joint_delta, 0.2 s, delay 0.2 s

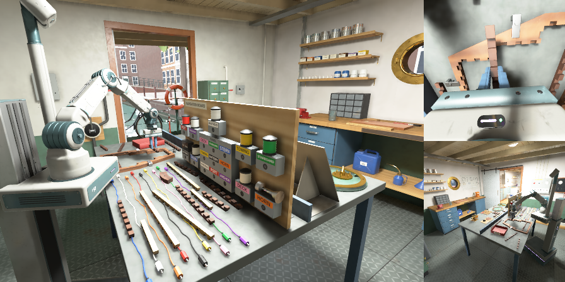R joints -81 50 -22 85 21 50 114, 288 538 952, 0 -2 -100, -88 -48 1, 15. Torso joints 612. Base. Camera 590 -873 1348, 6 97 -25, 100 -7 -2

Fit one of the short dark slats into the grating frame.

R483600505342510551574485 B500500500
